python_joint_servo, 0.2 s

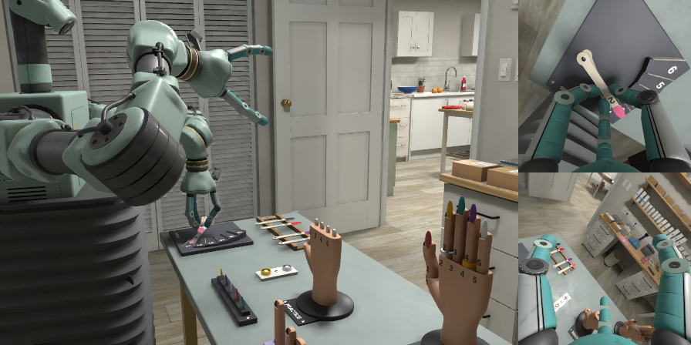R joints 89 58 -47 141 -136 81 -68, 462 -140 1179, 78 56 -29, 61 -78 13, 142, tips 0 -82 147, 71 41 147, -71 41 147. L joints 83 35 -93 130 -133 108 51, 365 124 812, 0 0 -100, 99 -17 0, 16, tips 0 17 147, 13 -8 147, -14 -8 146. Torso joints 274. Base. Camera 295 -1040 1201, 20 96 -21, 98 -21 -3
right.servo_j([1.551, 1.015, -0.823, 2.464, -2.377, 1.407, -1.191])
right.gripper.move(0.142)
right.move_thumb(0.000, -0.082, 0.147)
right.move_index(0.071, 0.041, 0.147)
right.move_middle(-0.071, 0.041, 0.147)
left.servo_j([1.454, 0.616, -1.615, 2.265, -2.324, 1.883, 0.885])
left.gripper.move(0.016)
left.move_thumb(0.000, 0.017, 0.147)
left.move_index(0.013, -0.008, 0.147)
left.move_middle(-0.014, -0.008, 0.146)
torso.move(0.274)
base.move(0.000, 0.000, 0.000)

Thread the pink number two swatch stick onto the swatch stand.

left.servo_j([1.448, 0.615, -1.621, 2.269, -2.331, 1.879, 0.884])
left.gripper.move(0.001)
left.move_thumb(0.000, 0.014, 0.146)
left.move_index(0.012, -0.006, 0.146)
left.move_middle(-0.013, -0.006, 0.145)
